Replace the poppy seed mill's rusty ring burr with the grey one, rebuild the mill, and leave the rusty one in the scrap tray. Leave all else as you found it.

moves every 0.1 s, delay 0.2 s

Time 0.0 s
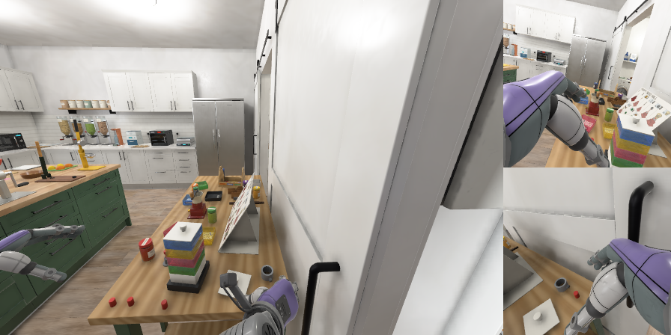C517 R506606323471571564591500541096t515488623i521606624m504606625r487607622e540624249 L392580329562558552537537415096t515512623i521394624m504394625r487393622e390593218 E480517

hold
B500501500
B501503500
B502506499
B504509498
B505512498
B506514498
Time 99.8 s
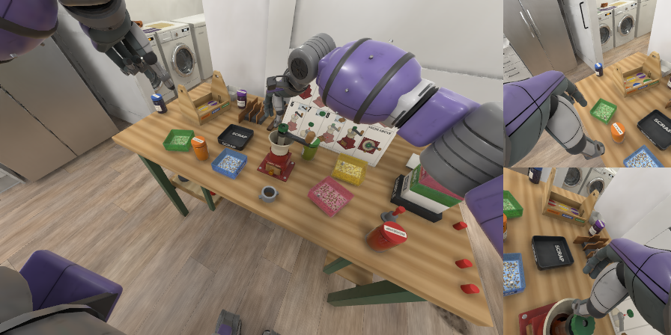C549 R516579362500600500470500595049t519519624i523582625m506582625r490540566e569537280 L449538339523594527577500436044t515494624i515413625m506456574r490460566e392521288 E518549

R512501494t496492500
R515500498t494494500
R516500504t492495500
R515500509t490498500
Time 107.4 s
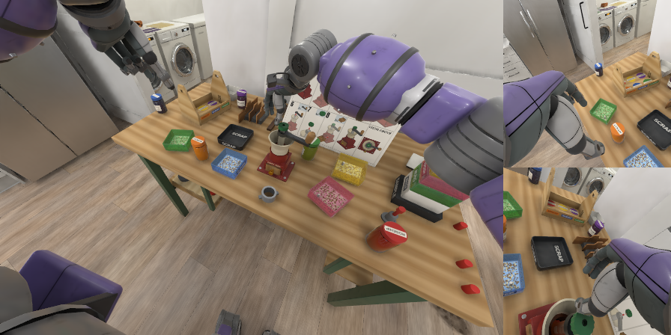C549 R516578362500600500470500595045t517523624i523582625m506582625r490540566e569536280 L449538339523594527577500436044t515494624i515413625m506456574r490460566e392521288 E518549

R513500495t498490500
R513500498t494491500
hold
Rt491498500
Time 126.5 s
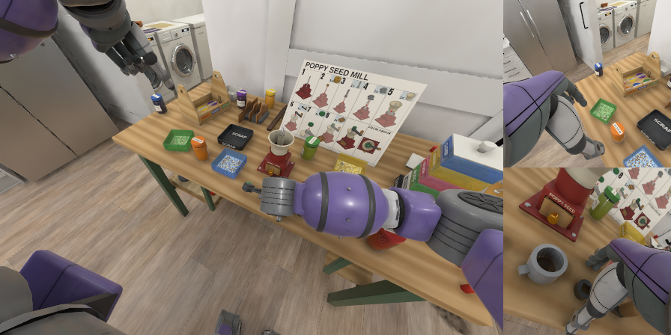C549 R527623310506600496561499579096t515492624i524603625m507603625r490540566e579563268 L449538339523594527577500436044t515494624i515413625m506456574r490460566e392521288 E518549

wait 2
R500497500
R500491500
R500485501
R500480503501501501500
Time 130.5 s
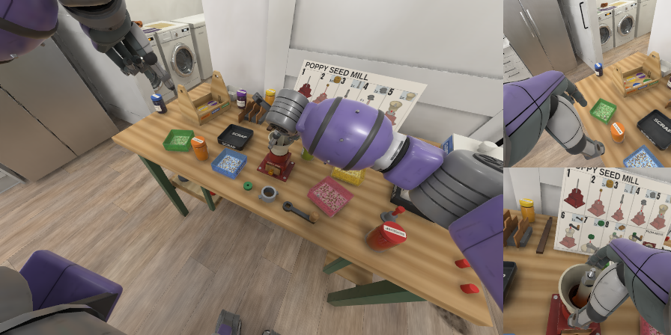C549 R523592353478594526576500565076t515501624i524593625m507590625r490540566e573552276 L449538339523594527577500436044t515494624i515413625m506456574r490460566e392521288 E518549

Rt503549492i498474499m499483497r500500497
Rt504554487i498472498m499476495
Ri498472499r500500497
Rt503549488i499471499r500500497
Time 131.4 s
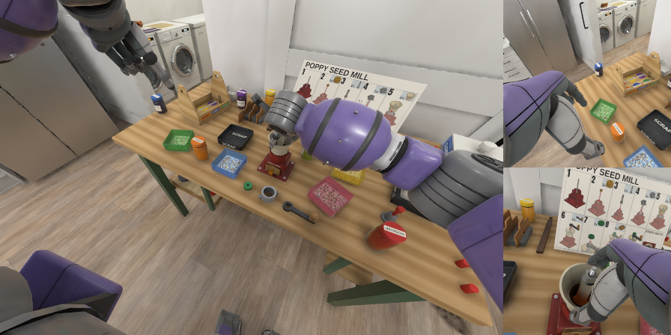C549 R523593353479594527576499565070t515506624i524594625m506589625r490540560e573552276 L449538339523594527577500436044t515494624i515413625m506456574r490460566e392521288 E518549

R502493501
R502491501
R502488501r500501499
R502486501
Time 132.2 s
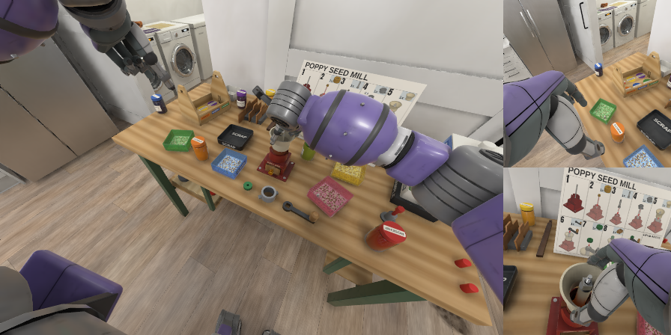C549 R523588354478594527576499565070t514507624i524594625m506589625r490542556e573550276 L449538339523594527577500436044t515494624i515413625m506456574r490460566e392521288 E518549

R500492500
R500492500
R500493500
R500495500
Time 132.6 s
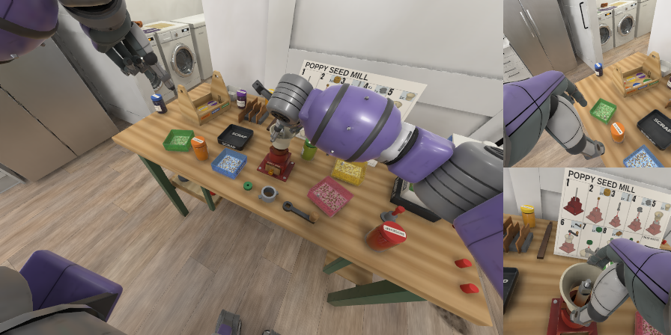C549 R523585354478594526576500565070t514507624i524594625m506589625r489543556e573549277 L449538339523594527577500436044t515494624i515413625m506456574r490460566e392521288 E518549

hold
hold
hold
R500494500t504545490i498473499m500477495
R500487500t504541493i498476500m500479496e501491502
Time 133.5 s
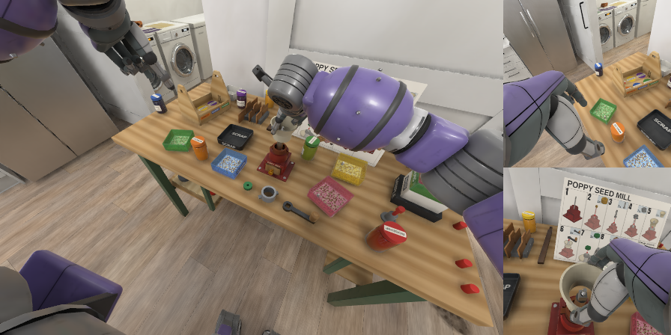C549 R523577354478594527576499565070t515506624i524594625m507589625r489543556e573544277 L449538339523594527577500436044t515494624i515413625m506456574r490460566e392521288 E518549

R507476499500501500500t502531497i499480501 L523513505500504500500
R516483499500502500500m500485498 L533519508500505500500
R530489499500503500500 L542523509500508500500
R540494498500504500500t502530497i499481501e525496488 L545523510500509499500
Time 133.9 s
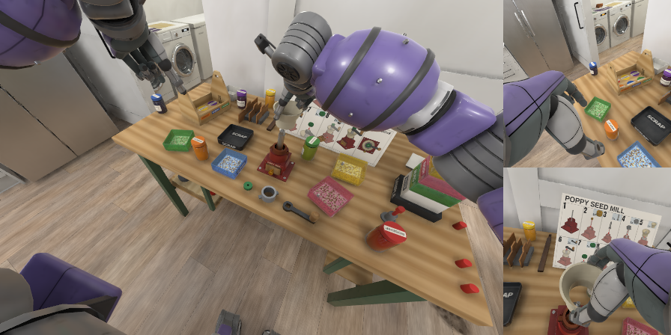C549 R526564353479594527577499564071t515506624i524594625m507589625r489543556e575538278 L459543341524594525573500432044t515494624i515413625m506456574r490460566e397522294 E518549

R546498496500506500500e527498485 L546524510501511499500
R549499496500508500500e526500484 L546525510501512499500
R549502497500509500500m500486498e524502484 L545524510501513499500
R550504497500509500500e524502483 L546526510500514499500
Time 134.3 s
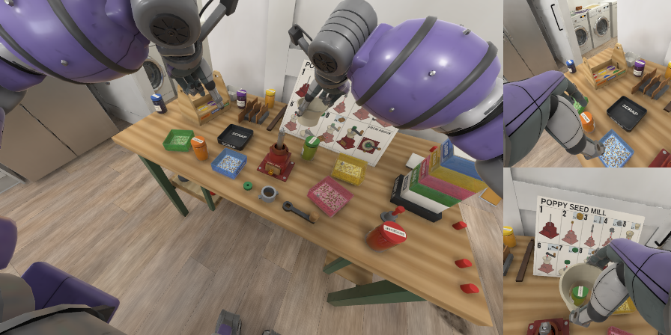C549 R545563352481594529582499557071t515506624i524594625m507589625r489543556e585537272 L478554345528593522562500421044t515494624i515413625m506456574r490460566e408524303 E518549

R550502496500508500500 L546525510501514499500e526509515
R549501496500507500500 L545524511501514499500e526508513
R545501496500506500500 L545524511501513499500e529509513
R539501497500505499500 L545525510501511499500e530512512
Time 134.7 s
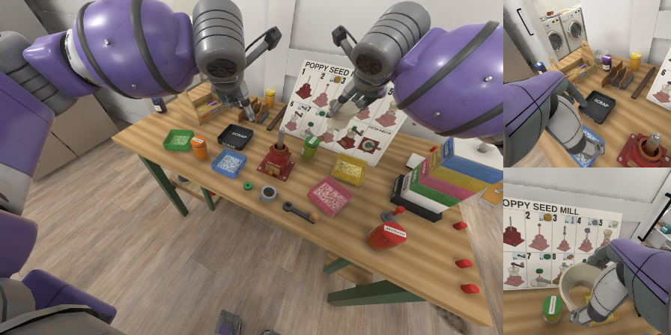C549 R564564350484594531588500548071t515506624i524594625m507589625r489543556e593537266 L496563348532593517547500412044t515494624i515413625m506456574r490460566e416527308 E518549

R529500498 L544528510501510499500e532514511
R517498499500502500500 L540528510500509499500e529514508
R508500499 L529531507500507499500e522516505
R502499500 L518532505501504499500e514516502
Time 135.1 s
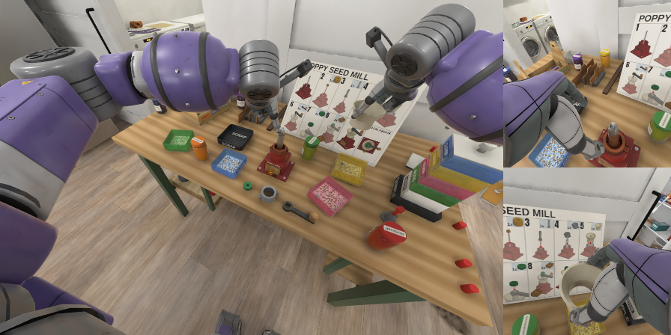C549 R579564349486594531591499542071t515506624i524594625m507589625r489543556e600537259 L517576353535593511530500405044t515494624i515413625m506456574r490460566e432533314 E518549

L508534502501502500500
L502533501
L500531500
L499526500
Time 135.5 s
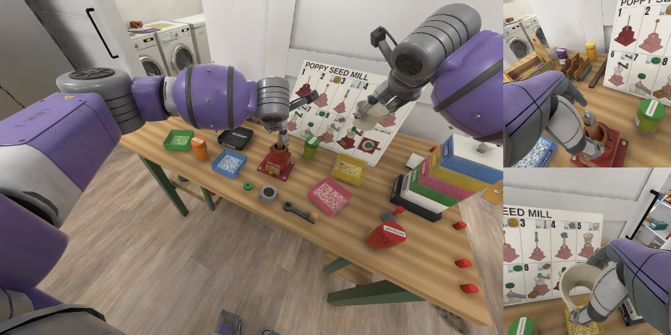C549 R580564349486594532591499541071t515506624i524594625m507589625r489543556e600537259 L522591354535593510526500403044t515494624i515413625m506456574r490460566e437541315 E518549

L499522500
L500514500e501504500
L500507500
hold
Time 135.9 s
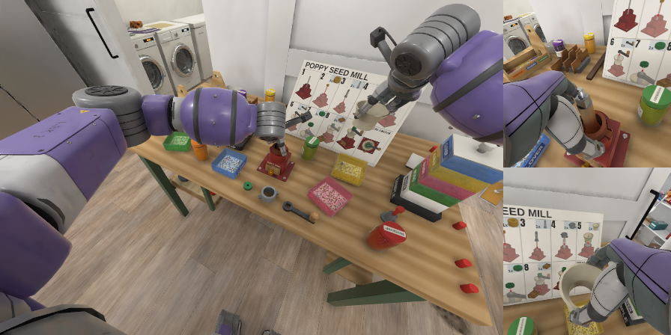C549 R580564349486594532591499541071t515506624i524594625m507589625r489543556e600537259 L522600354536593510526500403044t515494624i515413625m506456574r490460566e437545314 E518549

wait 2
Lt500497500i500503500
Lt500495500i500505500
Lt500495500
Lt500495500i500505500
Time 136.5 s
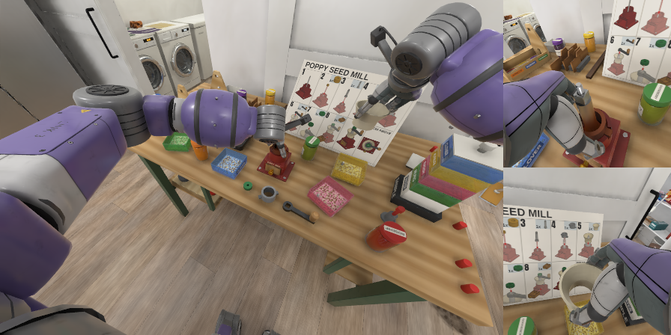C549 R580564349486594532591499542071t515506624i524594625m507589625r489543556e600537259 L522600354536593510526500403044t515493624i515413625m506456574r490460566e437545314 E518549

Lt500496500i500505500
Lt500496500i500505500
Lt500496500i500505500
Li500505500
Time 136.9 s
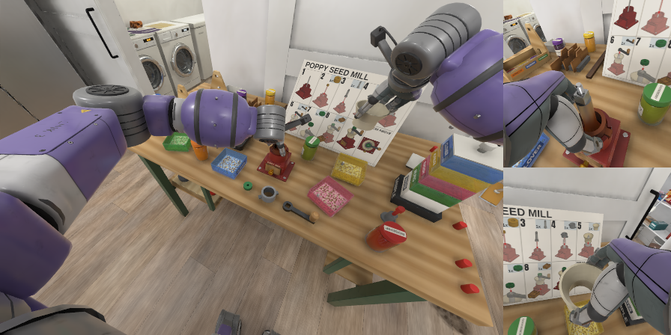C549 R580564349486594532591499542071t515506624i524594625m507589625r489543556e600537259 L522600354536593510526500403033t515487624i515421625m506456574r490460566e437545314 E518549

Lt500496500i500502500
Lt500494499i500507499
Lt501480496i502521495m500500497r500500497
Lt503467491i504533489
Lt503465490i505535488m500500497r500500497
Lt504463489i506536488m500500497r500500497
Li506536487m500500497r500500497
Lm500500497r500500497
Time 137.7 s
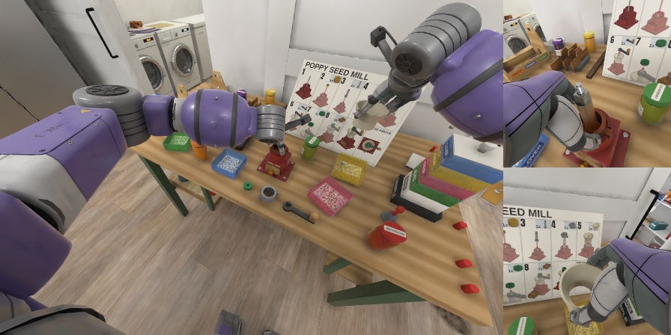C549 R580564349486594532591499542071t515506624i524594625m507589625r489543556e600537259 L522600354536593510526500403026t515482624i514426625m506456571r490460563e437545314 E518549

Lm500500497r500500497
hold
L502498500m500500497r500499497
L502497500
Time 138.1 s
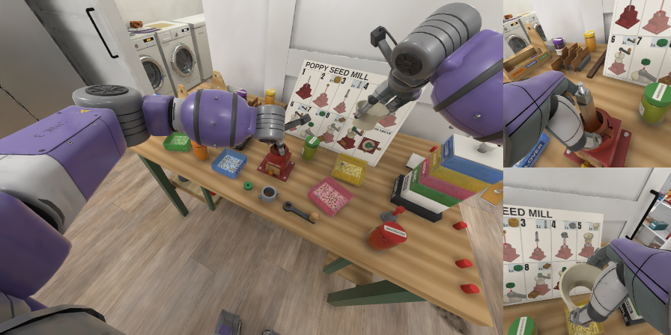C549 R580564349486594532591499542071t515506624i524594625m507589625r489543556e600537259 L522600354536593510526500404026t515482624i523427626m506456567r490460560e437545314 E518549

L502495500t505463488m500499498
L502492500t506463488m500499498r500499499
L501490500
L501487500t508462488i497536486r500498499
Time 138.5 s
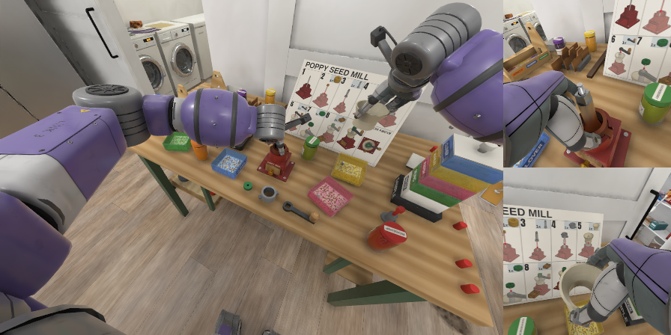C549 R580564349486594531591499542071t515506624i524594625m507589625r489543556e600537259 L522600354535593509527500404026t514482624i524427626m506456564r490459557e437545314 E518549

L501485501
L500485500t510462487i500536486
L500485499t506462487i506534488
L499483499t500465489i505530490
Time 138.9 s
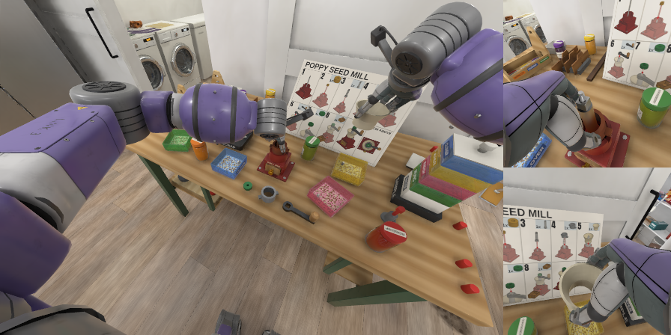C549 R580564349486594532591499542071t515506624i524594625m507589625r489543556e600537259 L522596354536593510526500403026t517483625i514427625m506455563r490457556e437543314 E518549

L499473500t496472492i504526493e498485501
L500462500t496468491i505529491e498479501
L500458500t498465489i506533489e499478501
L499462500t499463488i506535487e499481501
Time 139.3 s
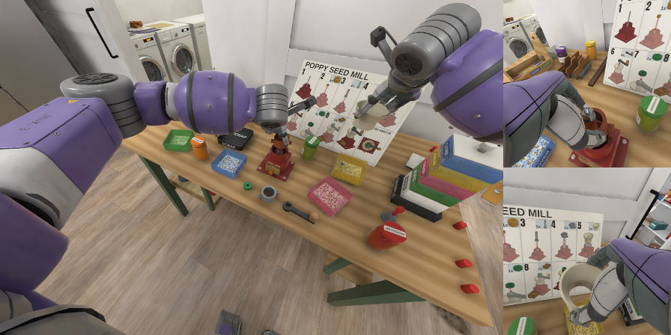C549 R580564349486594532591499542071t515506624i524594625m507589625r489543556e600537259 L522586354536593510526500403026t521482624i514426625m506455563r490456555e436537315 E518549

L497470503i505536487e498486500
L492481507e494491499
L482494517500498500500t505464488i496537486e487497497
L474507525500497500500e482504496
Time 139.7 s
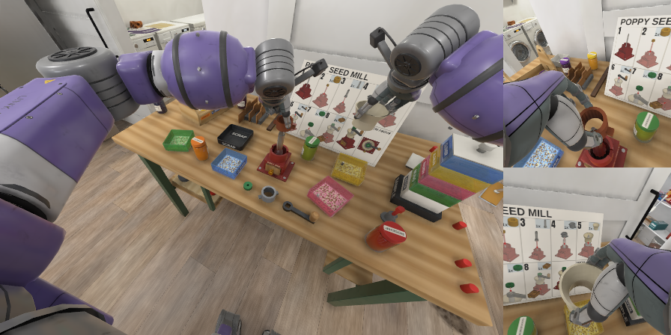C549 R580564349486594532591499542071t515506624i524594625m507589625r489543556e600537259 L521571355536593510526500403025t514481624i524426626m506455563r490456555e435531315 E518549

L468515531500497499500t509464488e479508494
L465523533500496500500e480511494
L465525534500495500500i504536487e483511494
L466530532500495500500e487513495
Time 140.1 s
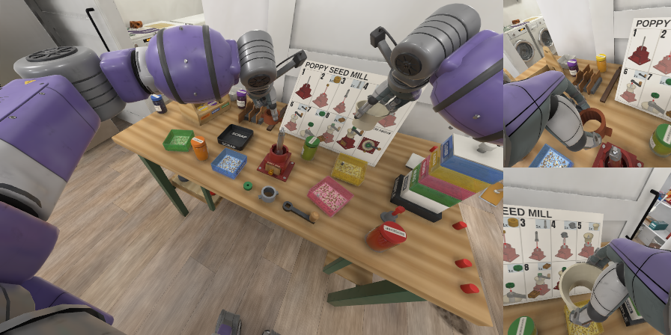C549 R580564349486594531591500542071t515506624i524594625m507589625r489543556e600537259 L512574364536593511529500404026t517482624i517426626m506455563r490456555e429532313 E518549

L466530531501495500500e489513495
L467531530501495500500t499464488e493513496
L468531530500495500500e496512497
L468531531500495500500e500512498
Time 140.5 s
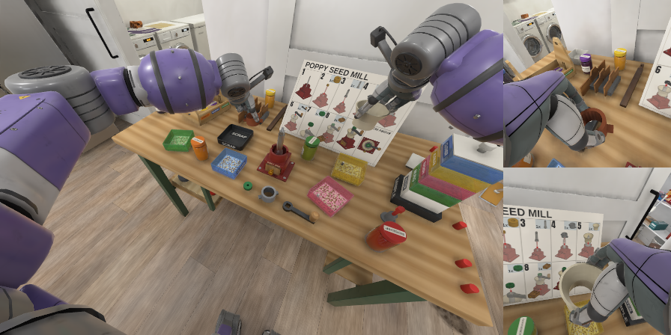C549 R580564349486594532591499542071t515506624i524594625m507589625r489543556e600537259 L497586378535593513536500407026t521482624i514426625m506455563r490456555e423538311 E518549

L472532528501496500500t498464488e502513499
L477529523501497500500e505512500
L485526514
L495515506
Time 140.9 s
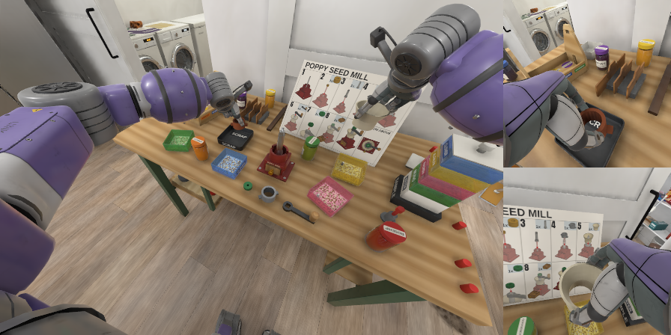C549 R580564349486594532591499541071t515506624i524594625m507589625r489543556e600537259 L484599391534593516542500409026t520482624i514426625m506455563r490456555e423543310 E518549

L500510501
hold
hold
L500499499t499464488i506536487
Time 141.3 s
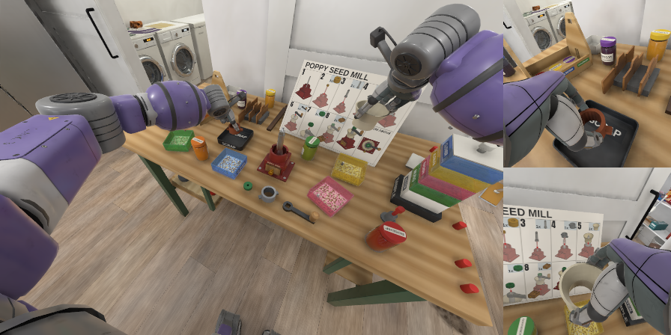C549 R580564349486594532591499542071t515506624i524594625m507589625r489543556e600537259 L480608395533593516543500410026t518482624i514426625m506455563r490456555e425547310 E518549

hold
L499500500t500466489i504535487
L499504500t504469491i498533489
L500509501t509471492i494531489
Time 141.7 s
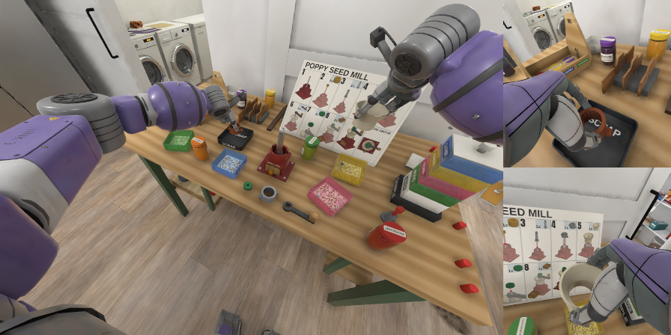C549 R580564349486594532591499542071t515506624i524594625m507589625r489543556e600537259 L480608395533593516543500410025t513481624i522426626m506455563r490456555e425547310 E518549

L500515502t512472493i494530490
L500518502t511472493i500529491
L499516501t505472492i505527492
L500512500t501472493
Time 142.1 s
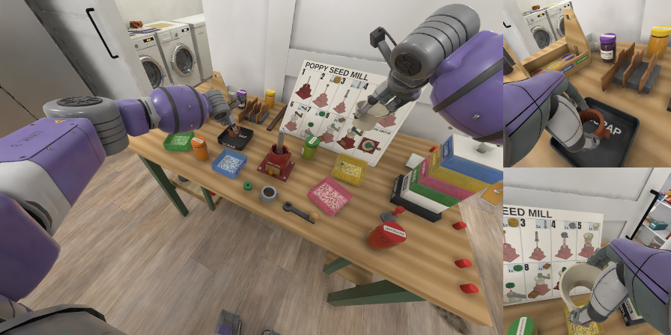C549 R580564349486594532591499542071t515506624i524594625m507589625r489543556e600537259 L480612396533593516543500410026t515482624i514426625m506455563r490456555e426549310 E518549

L500509500
L500508500t499473493i503526492
hold
Li503525493
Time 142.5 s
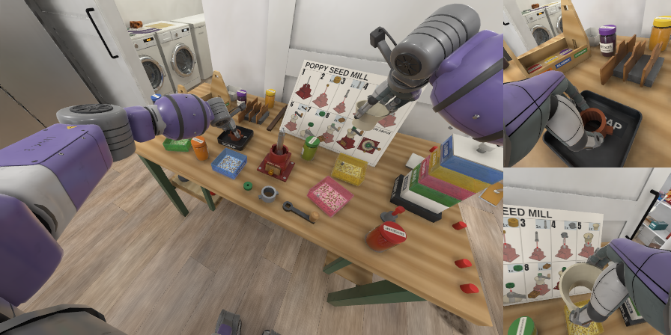C549 R580564349486594532591499542071t515506624i524594625m507589625r489543556e600537259 L480618396533593516543500410027t518482624i516426625m506455563r490456555e428552310 E518549

Lt500473493
hold
L500502500t499480496i502519496
Lt500493499i500507499
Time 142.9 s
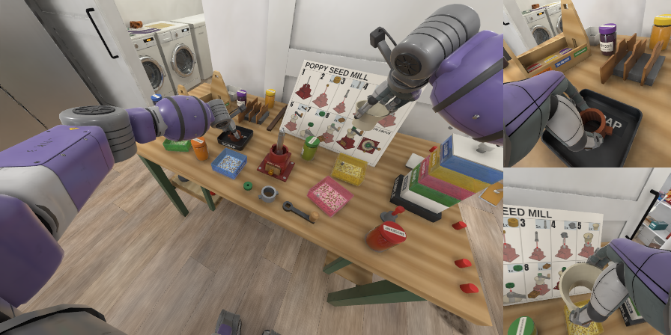C549 R580564349486594532591499542071t515506624i524594625m507589625r489543556e600537259 L480618396533593516543500410027t517483624i515426625m506455563r490456555e428552310 E518549

Lt501500500i500499500
Lt501501500
L500501500t501501500i500498500
Lt500502500i500498500
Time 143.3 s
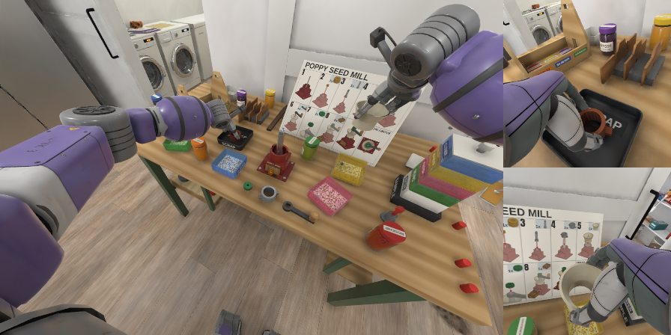C549 R580564349486594532591499542071t515506624i524594625m507589625r489543556e600537259 L480619396533593517543501410029t517484624i515425625m506455563r490456555e428552310 E518549

Lt500505500i500495500m500500502r500501502
Lt498509500i500490500m500501506r500501505
Lt498513500i500485500r500501505
Li500489500m500500506r500501505
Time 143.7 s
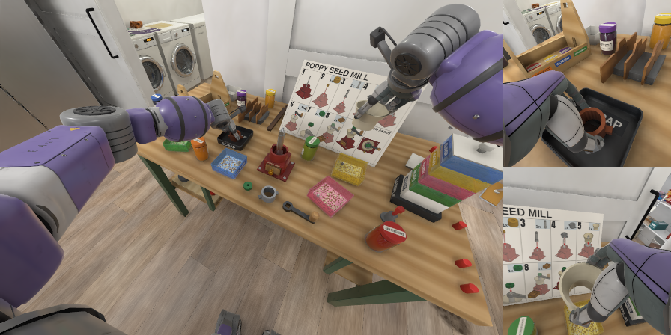C549 R580564349486594532591499542071t515506624i524594625m507589625r489543556e600537259 L480619396533593516543500410035t517488625i515421625m506455564r490457557e428553310 E518549

Lt499505500m500500506r500501505
Lr500501504
Lm500500503r500501503
Lr500501502
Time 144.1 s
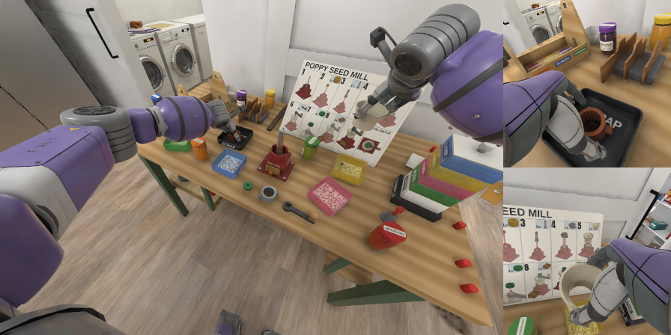C549 R580564349486594532591499542071t515506624i524594625m507589625r489543556e600537259 L480619396533593516543500410052t515499625i515408625m506456572r490459563e428553310 E518549

L500499500
L500494500
L500487500
L500480499e493487501
L501476496
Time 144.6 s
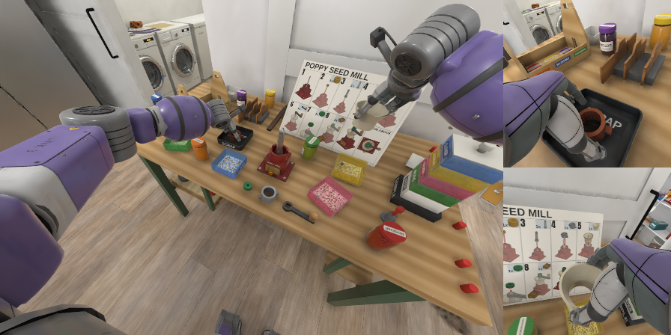C549 R580564349486594532591499542071t515506624i524594625m507589625r489543556e600537259 L480618396533593516543500410052t515499625i515408625m506456574r490460566e428552310 E518549

L506477485500501500500
L512481474
Rt503529497i498480500m499486497 L517486463500502500500
L519489457499504500500
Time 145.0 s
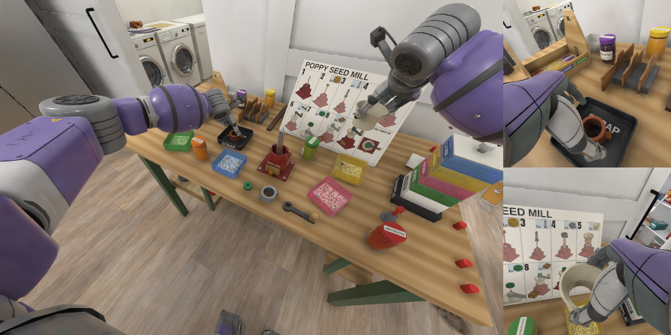C549 R580564349486594531591499542071t515506624i524594625m507589625r489543556e600537259 L481609393533593516543500410052t515499625i515408625m506456574r490460566e424547310 E518549

L519492454499505500500e487495495
L519494453499504500500e490496496
L519495452499505500500e492499496
L518497453500505500500e494501497
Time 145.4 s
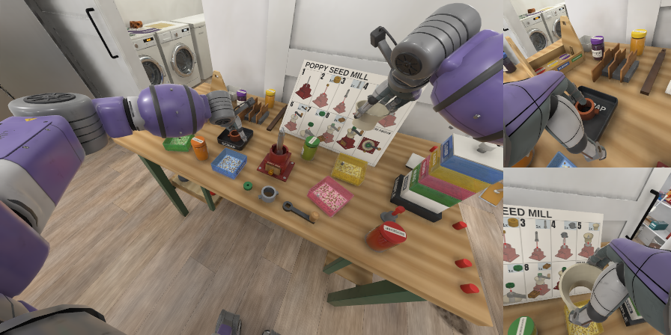C549 R580564349486594532591499542071t516505624i523593625m506588625r489543556e600537259 L490603373534593515538500407052t515499625i515408625m506456574r490460566e417545307 E518549

L519498452500505500500e498502498
L519500452499506500500e501503500
Rt501530497i499482501 L520501452499506500500e505505502
L520505452499505500500e510508503
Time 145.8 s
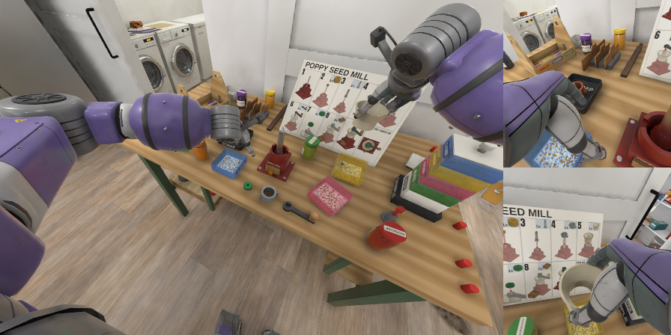C549 R580564349486594531591500542071t516505624i523593625m506588625r489543556e600537259 L496602355535593513532501405052t515499625i515408625m506456574r490460566e415545306 E518549

L521506455499504500500e514510504
L522510455499504500500e519513505
L519515460499503500500e521517505
L517516468500502500500e519517503
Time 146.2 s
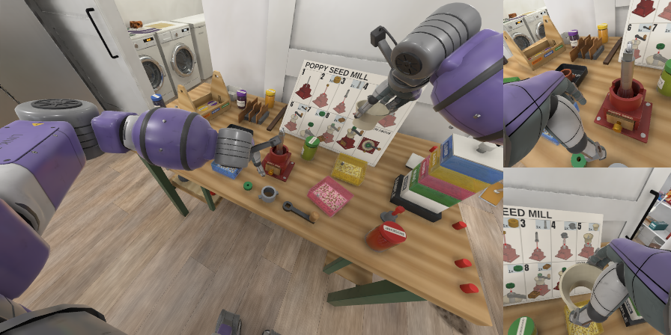C549 R580564349486594532591499541071t515506624i523593625m506589625r489543556e600537259 L506604333536593509525500403052t515499625i515408625m506456574r490460566e421550308 E518549

L510516480e513514501
L505513492500501500500e505508499
L501509498e501504499
hold
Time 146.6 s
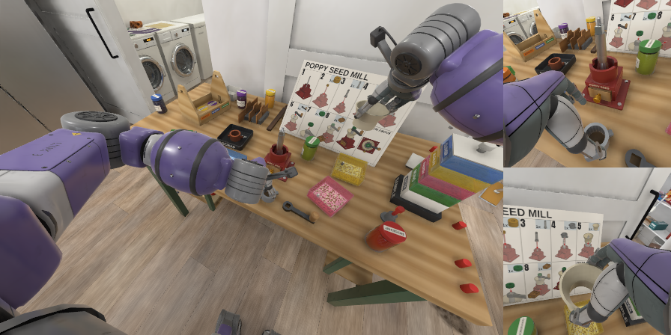C549 R580564349486594532591499542071t515506624i523593625m506589625r489543556e600537259 L512610321536593508522500402052t515499625i515408625m506456574r490460566e427556309 E518549

hold
hold
L500504500t500498500i500503500
L500509500t500496500i500505500
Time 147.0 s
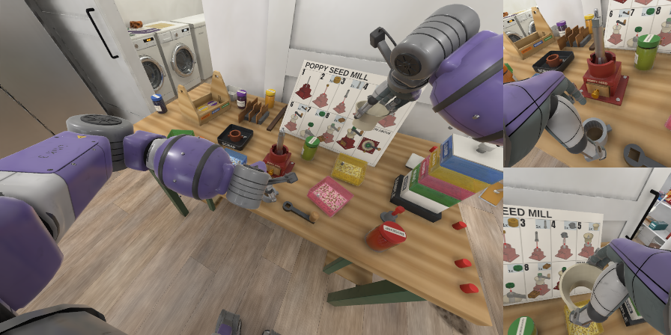C549 R580564349486594532591499541071t515506624i523593625m506589625r489543556e600537259 L512611321536593508521500402052t515499625i515408625m506456574r490460566e427556308 E518549

Rt500529498i499481501 L501514499i500505500
L501516499t500496500i500505500
L500515500t500496500i500505500
L500511500i500505500
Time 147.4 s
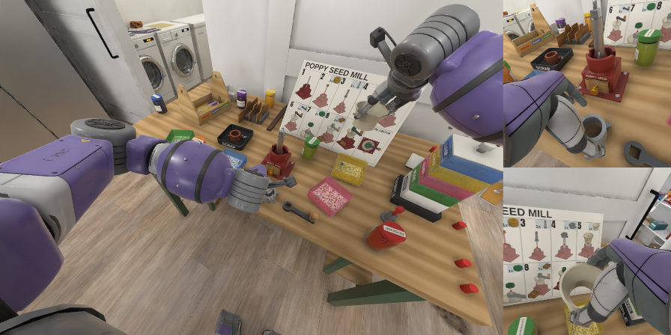C549 R580564349486594532591499542071t514505624i524593625m506589625r489543556e600537259 L512617320536593508521500402045t515495625i515414625m506456574r490460566e428559308 E518549

Rt503530497 L500506500t500497500i500505500
Lt500497500i500505500
Lt500497500i500505500
Lt500497500i500505500
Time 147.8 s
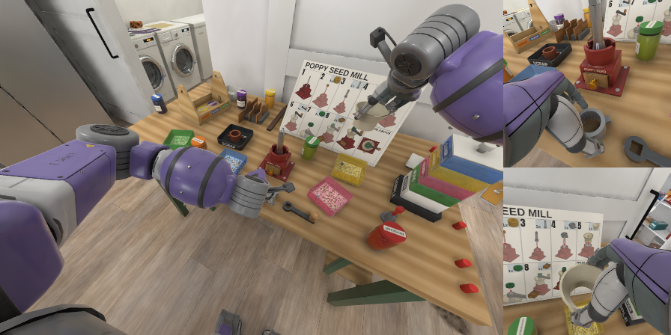C549 R580564349486594532591499542071t513505624i524593625m506589625r489543556e600537259 L512620320536593508521500402038t515491625i515420625m506456574r490460566e428561307 E518549

Lt500496500i500505500
Lt500496500i500505500
Lt500496500i500501500
Rt504529497i498481500 Lt500496500i500499500
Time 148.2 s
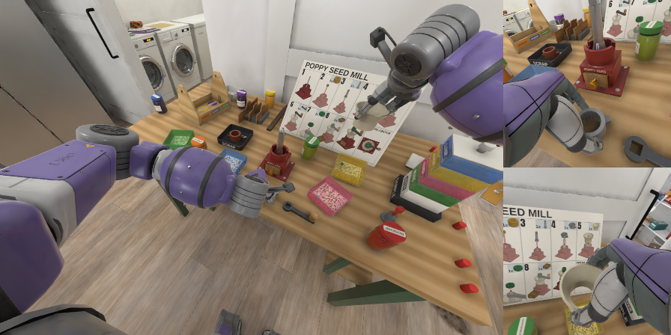C549 R580564349486594532591499542071t513506624i524593625m506589625r489543556e600537259 L512620320536593508521500402031t515487625i515425625m506456574r490460566e428561307 E518549

Lt500499500i500502500
Lt500491499i501511498m500500499r500500499
Lt501483497i502520496m500500497r500500497
Lt502477495i503523494
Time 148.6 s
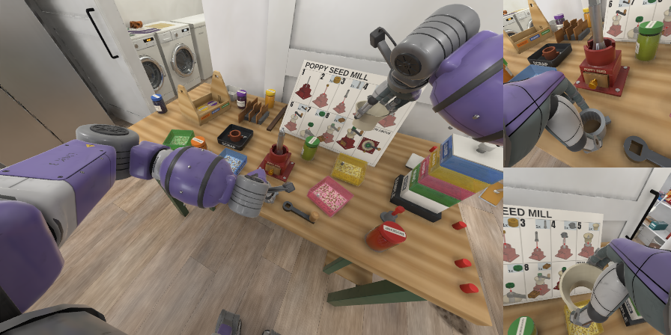C549 R580564349486594532591499542071t515506624i523593625m506589625r489543556e600537259 L512620320536593508521500402030t515485625i515425626m506456574r490460566e428561307 E518549

Lm500500497r500500497
Lt502476495i503524494m500500497r500500497
Lm500500497r500500497
Lm500500497r500500497
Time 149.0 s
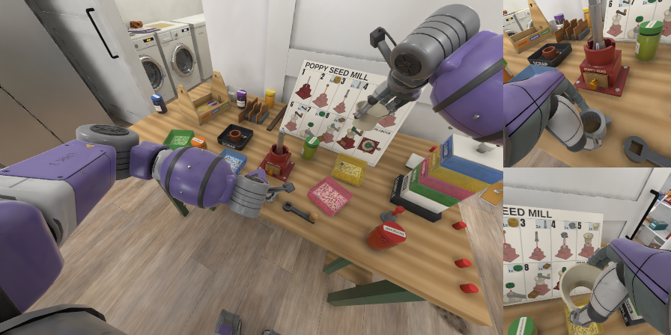C549 R580564349486594532591499542070t515506624i523593625m506589625r489543556e600537259 L512620320536593508521500402027t515484624i515427625m506456570r490460562e428561307 E518549

hold
Lm500500497r500499497
hold
L500499500m500500497
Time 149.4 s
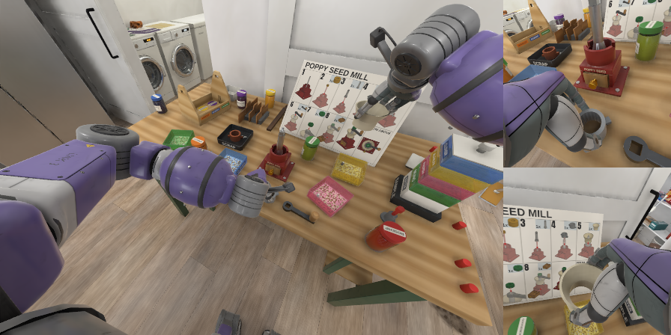C549 R580564349486594532591499542070t515506624i523593625m506589625r489543556e600537259 L512620320536593508521500402027t515484624i515428626m506456566r490459559e428561307 E518549

L500494500m500499498r500499499
L500487500e499491504
L500475503500503499500e495483505
L500464506500506500500m500500499r499499499e490477505
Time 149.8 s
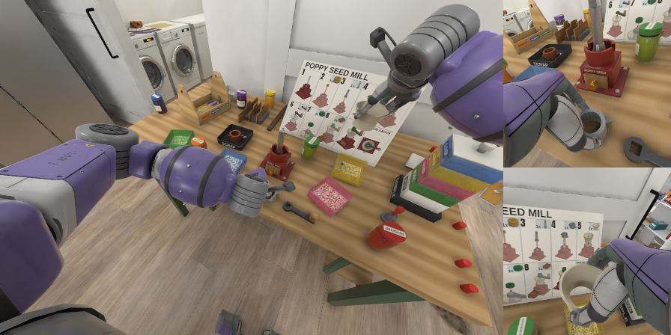C549 R580564349486594531591499542070t515506624i523593625m506589625r489543556e600537259 L512618320536593508521500402027t515484624i515428626m506456564r490458557e428561307 E518549

Rt501529498m501486498 L500457513500510500500e484471503
L501455519500514500500e481467501
L502457522500517500500e481468499
L504461521500517500500e484472498
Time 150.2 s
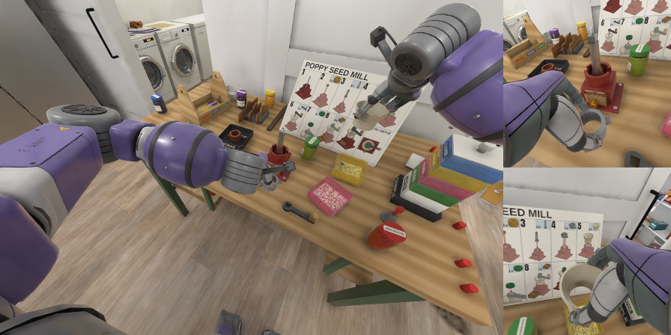C549 R580564349486594532591499542071t515505624i523593625m506589625r489543556e600537259 L512603324537593504511500401027t515484624i515428626m506455563r489457556e424551309 E518549

L506463521500518500500e488475498
L507466520500518500500e492479499
L509467521500518499500e496481500
L510468523500517499500e501482501
